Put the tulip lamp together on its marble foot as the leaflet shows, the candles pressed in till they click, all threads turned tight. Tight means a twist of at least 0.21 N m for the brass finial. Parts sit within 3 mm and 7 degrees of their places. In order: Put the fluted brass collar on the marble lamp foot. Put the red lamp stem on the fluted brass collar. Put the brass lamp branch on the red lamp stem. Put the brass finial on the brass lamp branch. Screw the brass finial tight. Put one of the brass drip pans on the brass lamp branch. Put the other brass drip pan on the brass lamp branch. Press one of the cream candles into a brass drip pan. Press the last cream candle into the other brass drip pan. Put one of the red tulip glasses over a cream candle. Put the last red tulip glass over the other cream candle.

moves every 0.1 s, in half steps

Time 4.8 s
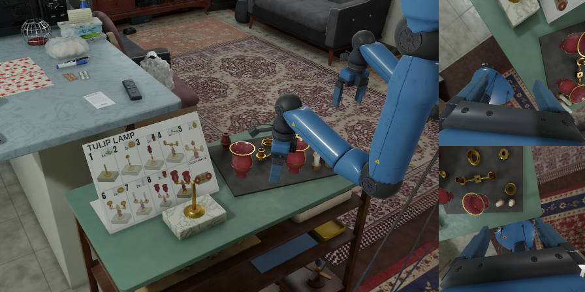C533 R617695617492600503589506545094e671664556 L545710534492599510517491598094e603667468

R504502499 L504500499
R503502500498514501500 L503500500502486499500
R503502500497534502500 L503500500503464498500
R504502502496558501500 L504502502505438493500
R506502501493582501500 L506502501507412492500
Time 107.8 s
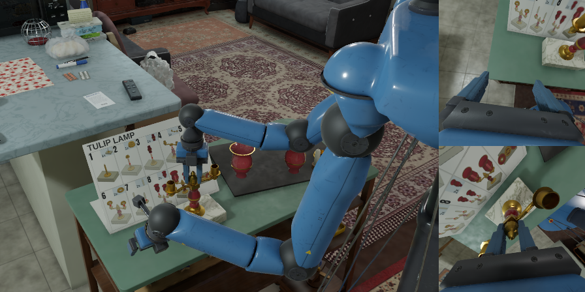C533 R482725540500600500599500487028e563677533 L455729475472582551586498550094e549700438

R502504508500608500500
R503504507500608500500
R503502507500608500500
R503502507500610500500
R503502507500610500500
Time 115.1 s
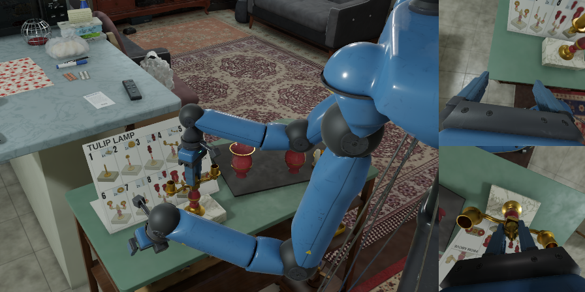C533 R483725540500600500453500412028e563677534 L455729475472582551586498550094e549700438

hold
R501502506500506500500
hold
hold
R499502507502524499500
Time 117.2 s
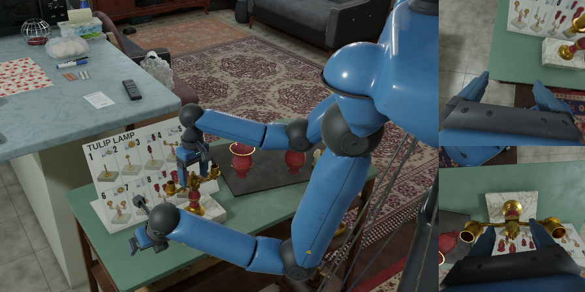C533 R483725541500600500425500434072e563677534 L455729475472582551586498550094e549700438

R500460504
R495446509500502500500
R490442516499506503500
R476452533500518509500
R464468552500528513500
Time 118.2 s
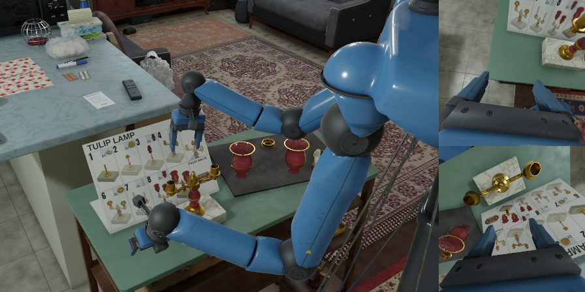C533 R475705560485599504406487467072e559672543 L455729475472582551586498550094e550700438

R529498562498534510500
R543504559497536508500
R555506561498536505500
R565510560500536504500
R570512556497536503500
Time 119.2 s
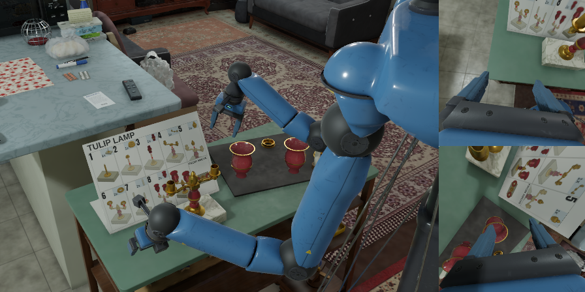C533 R508708590480597513409476534072e583688550 L455729475472582551586498550094e549700438

R569514554497536503500
R568514552497536503500
R568514552497536503500
R570514551499536503500
R570514551498536501500
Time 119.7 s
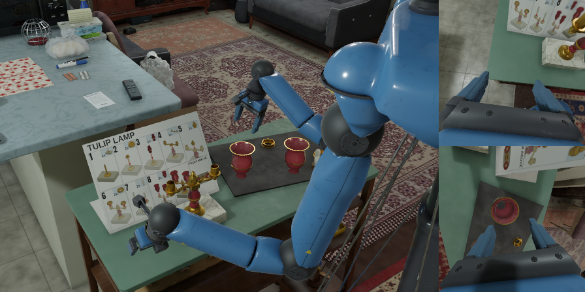C533 R528710604481597518427474564072e594693551 L455729475472582551586498550094e549700438

R568512552496536502500
R569514554497536503500
R571514553497536503500
R573514552497536503500
R574514554497536503500
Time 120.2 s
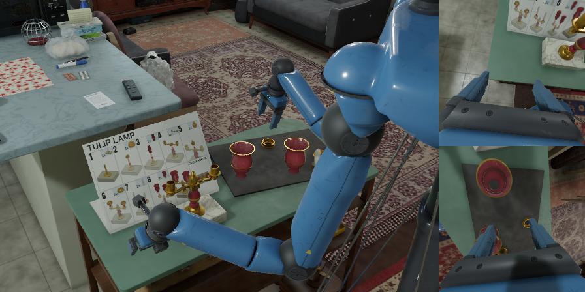C533 R548713617484597521455474585072e603695553 L455729475472582551586498550094e549700438

R574516554497536503500
R573518552496536502500
R572520550496536502500
R568522546496536502500
R565526540496536502500
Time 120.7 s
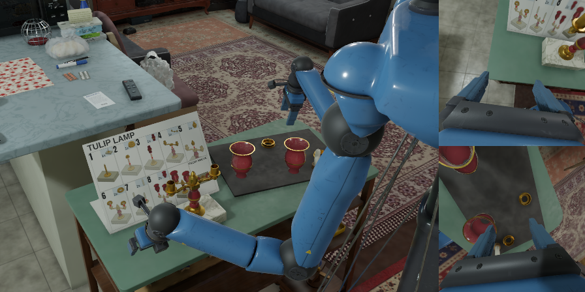C533 R568717630489597522488477596072e609695556 L455729475472582551586498550094e549700438

R562530535496536502500
R558532530494536501500
R553536524494534501500
R547538520494534501500
R543542513492536502500
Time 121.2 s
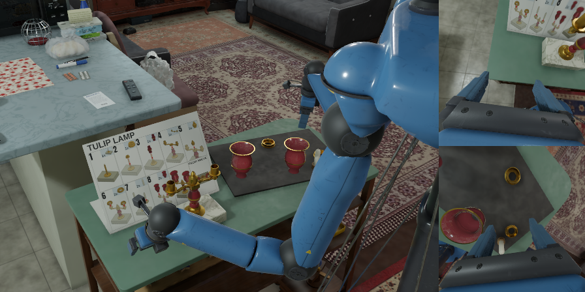C533 R584725637494598519521482596072e614696557 L455729475472582551586498550094e549700438

R540542510492536502500
R535546504491534500500
R527544501491532500500
R516530501496520500500
hold
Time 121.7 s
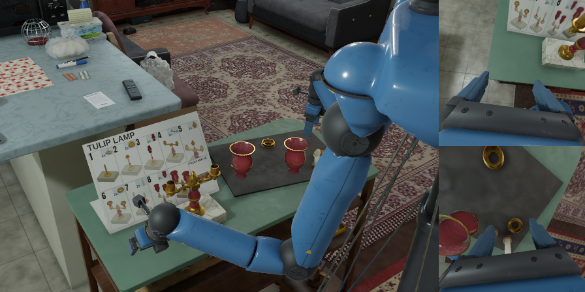C533 R593735637498599513548489587072e616696557 L455729475472582550586498550094e549700438

hold
R497502503500500500500
R499504503
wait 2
R498506505
hold
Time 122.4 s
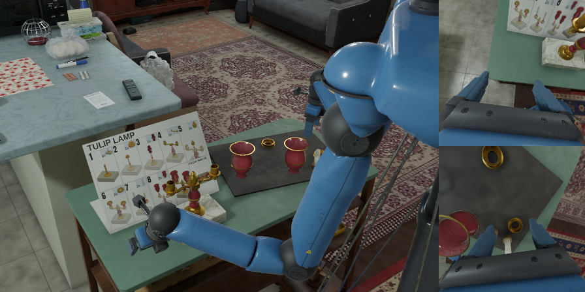C533 R593735637498599514549489587072e616696557 L455729475472582550586498550094e549700438

R498506505
hold
hold
R512524501496514500500
R524542500492530502500
R530550497490536502500
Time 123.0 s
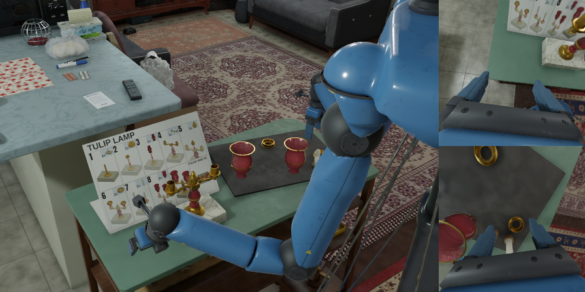C533 R595739637499599511558492581072e617696557 L455729475472582551586498550094e549700438

R530550497489536501500
R528548498489534501500
R528546498492532502500
R523540498492528502500
R517534499494522501500
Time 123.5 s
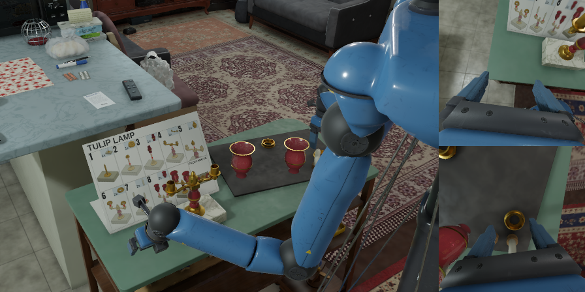C533 R603751635499600502581500559072e619696558 L455729475472582551586498550094e549700438

R508520503497512499500
R503512503
hold
hold
hold
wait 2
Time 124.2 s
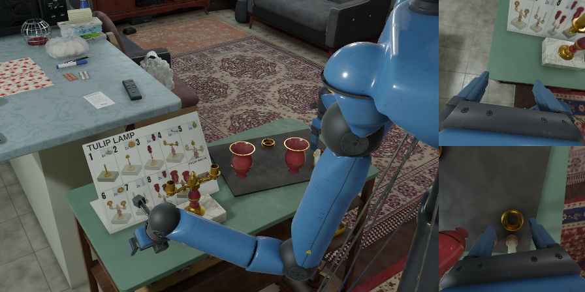C533 R605753635500600501584500555072e619696559 L455729475472582550586498550094e549700438

R501524502
R503544501498502501500
R503550503
R501542506500500500500
R500528504
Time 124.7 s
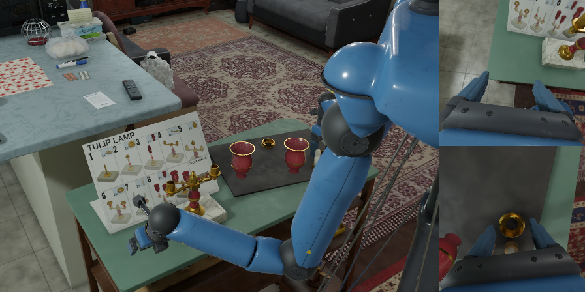C533 R605761635499600500584501554072e619695559 L455729475472582550586498550094e549700438

R499516503
hold
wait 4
R498506505500500500460
R498506505500500500460
R500506504500500500460
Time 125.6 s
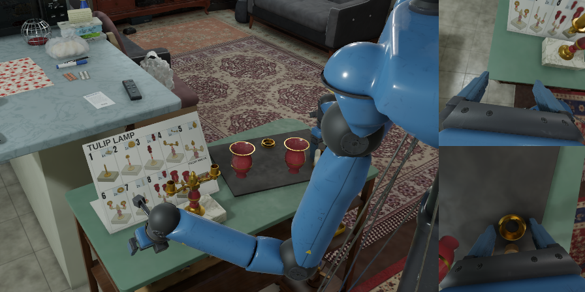C533 R605763635499600500584500554072e619695559 L455729475472582550586498550094e549700438

hold
R500506504500500500460
R500506504500500500460
R499506503500500500490
R499506503500500500490
R497494503500500500490
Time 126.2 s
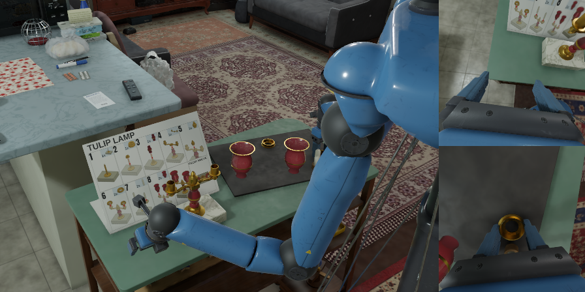C533 R605763634499600501584500554050e619696559 L455729475472582550586498550094e549700438

R495476504500498500500
R482462508502492499500
R458452515504482500500
R436444519507474501500
R422440518510468502500
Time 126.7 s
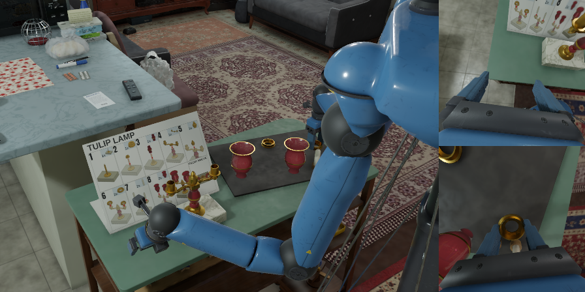C533 R597751637499600504577498564050e617695559 L455729475472582550586498550094e549700438

R417440516510468502500
R415440511510468502500
R413442503508468503500
R411446493508470503500
R410448487508472503500
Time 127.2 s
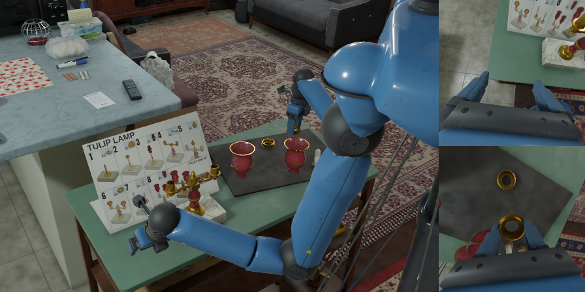C533 R573733638495599513554492584050e609693561 L455729475472582550586498550094e549700438

R409452476506474504500
R410458467504476505500
R411464460502478504500
R413468454501482502500
R416472446501484502500
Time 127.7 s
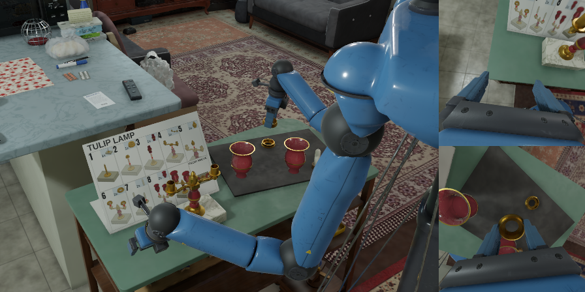C533 R549721627489598515535489593050e600692560 L455729475472582550586498550094e549700438

R417476439499486503500
R418480437499486503500
R420480436499488503500
R420480436497488503500
R420480436497486503500
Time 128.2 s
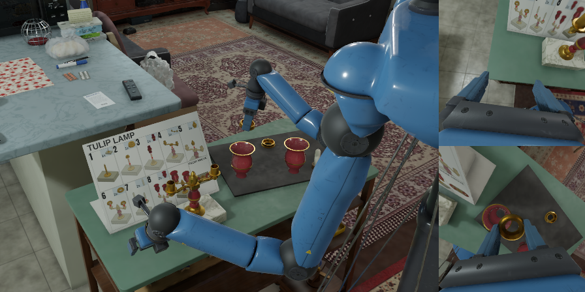C533 R526714609485598514523490597050e591690556 L455729475472582550586498550094e549700438

R420480436499486503500
R420480436499488503500
R420480436499488503500
R421480435498488501500
R421480433498486501500
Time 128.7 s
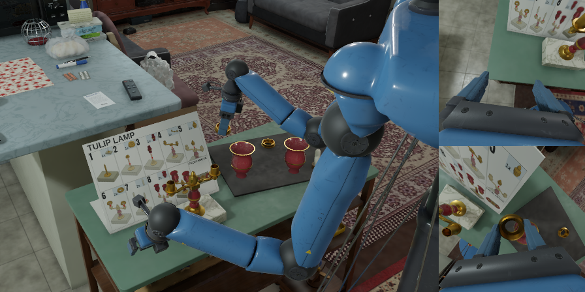C533 R504707591482598511511491599050e579685552 L455729475472582550586498550094e549700438

R422484431498486501500
R427488428498486501500
R432492424497484499500
R434496420497480497500
R437500417497480495500
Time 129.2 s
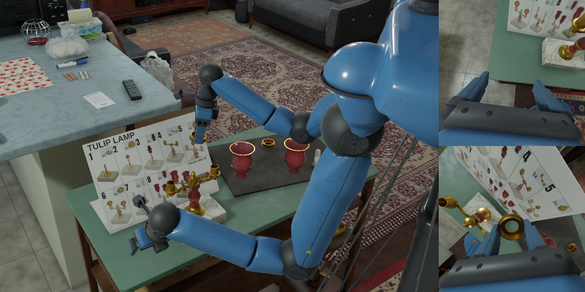C533 R484704569482598506495493600050e566677545 L455729475472582550586498550094e550700438

R444506413498480492500
R449512409498478490500
R455518408497476488500
R462522408496474486500
R468524407498474486500
